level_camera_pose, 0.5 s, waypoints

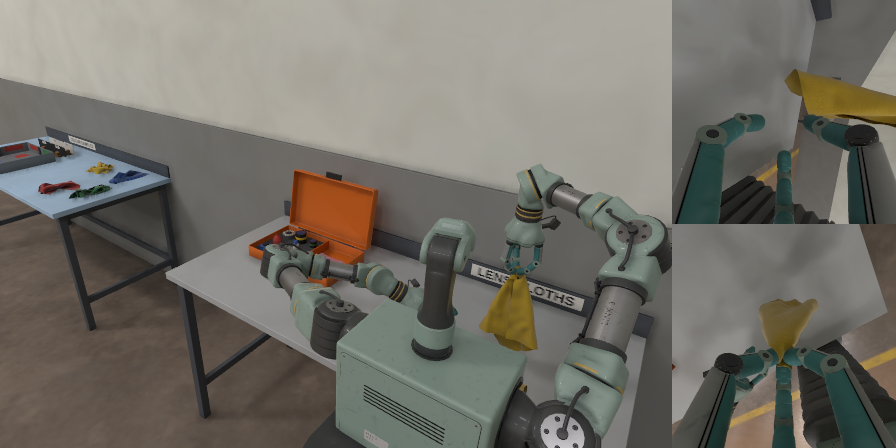R 465 596 983, 2 100 5, -17 5 -98, 2, tips 0 -11 144, 8 3 143, -6 3 143. L 322 804 1036, 85 49 -19, 53 -77 37, 50, tips 0 33 146, 29 -16 147, -29 -16 147. Base. Camera 966, 0 43 90, 100 -1 0
R616649496502600505483505402002t500500500i500500500m500500500 L580701509585549481553423537050t500500500i500500500m500500500 B500500500

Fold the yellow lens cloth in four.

R616649496502600505456506410000t500511494i486493492m513493492 L584698508588546486547422541050
